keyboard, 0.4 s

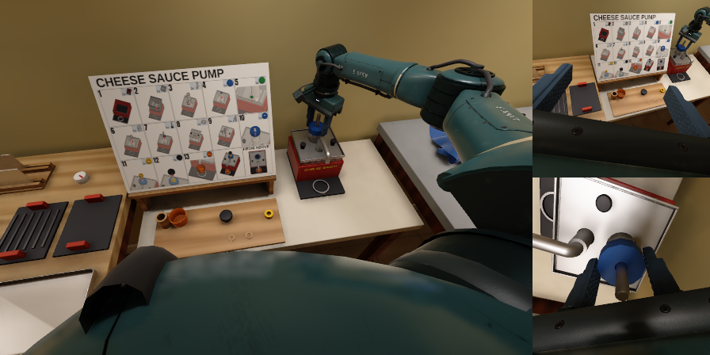R 160 482 578, 0 100 -1, -63 1 77, 51. L -378 112 37, 20 40 89, 97 6 -24, 110. Base. Head -25 52. Camera 644, 0 79 62, 100 0 0

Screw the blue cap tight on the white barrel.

R> a1 w1 e43 l1 x10
